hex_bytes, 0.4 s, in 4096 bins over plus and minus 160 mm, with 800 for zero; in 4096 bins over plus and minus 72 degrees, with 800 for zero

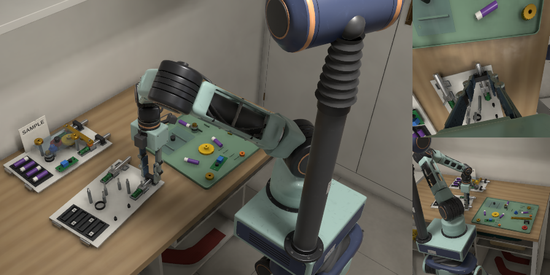R -168 1022 1053, -4 100 -6, 83 0 -56, 35. Base. Camera 1068, 0 64 77, 100 0 0

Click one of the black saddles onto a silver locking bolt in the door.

8057FB87F800800800CF3800800800
